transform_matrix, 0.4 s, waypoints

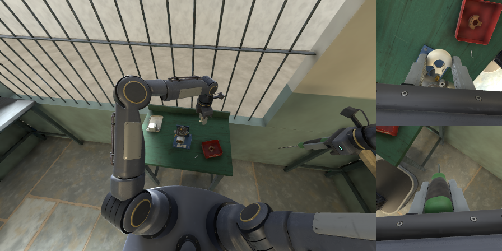R 368 -433 1093, 32 28 -90, 65 -76 0, 29. L 524 1 988, 1 0 -100, -91 -41 0, 39. Base. Head 9 52. Camera 47 10 1534, 61 10 -79, 15 -99 0
right matrix: 0.692 0.645 0.323 0.368 0.582 -0.764 0.278 -0.433 0.426 -0.005 -0.905 1.093; gripper: 0.029
left matrix: 0.414 -0.910 0.005 0.524 -0.910 -0.414 -0.001 0.001 0.003 -0.004 -1.000 0.988; gripper: 0.039
base: 0.000 0.000 0.000
head: 0.155 0.907

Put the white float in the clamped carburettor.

right matrix: 0.692 0.645 0.323 0.367 0.582 -0.764 0.278 -0.433 0.426 -0.004 -0.905 1.094; gripper: 0.019
left matrix: 0.947 -0.321 0.003 0.485 -0.321 -0.947 0.001 0.085 0.003 -0.001 -1.000 0.983; gripper: 0.037
